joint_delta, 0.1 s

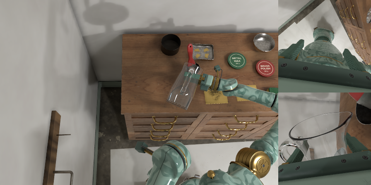R joints 134 99 -131 116 20 8 -50, 562 -394 154, 89 44 -9, 4 -28 -96, 102. L joints 169 13 -94 73 -94 152 -172, 346 48 467, 0 0 -100, 0 -100 0, 110. Torso joints 199. Camera 344 159 1302, 26 -27 -93, -71 -70 0

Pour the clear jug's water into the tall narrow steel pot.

R491498506485522529528490 L500502501503501499502500
